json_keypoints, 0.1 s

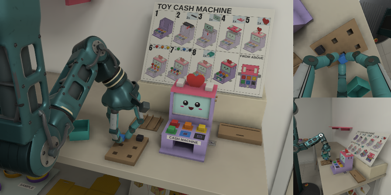R 324 134 43, 0 0 -100, -94 34 0, 17, tips 0 -16 152, 14 8 152, -15 9 152. Base. Camera 31 -450 456, 49 77 -42, 85 -52 3
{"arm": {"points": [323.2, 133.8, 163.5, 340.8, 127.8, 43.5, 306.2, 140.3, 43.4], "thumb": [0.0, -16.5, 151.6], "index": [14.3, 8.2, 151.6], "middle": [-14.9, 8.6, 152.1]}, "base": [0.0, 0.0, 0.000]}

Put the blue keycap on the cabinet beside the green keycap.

{"arm": {"points": [349.3, 113.9, 186.4, 360.1, 114.1, 66.4, 339.6, 121.5, 66.5], "thumb": [0.0, -4.6, 145.5], "index": [-0.6, -0.1, 142.8], "middle": [0.7, -0.2, 142.9]}, "base": [0.0, 0.0, 0.001]}
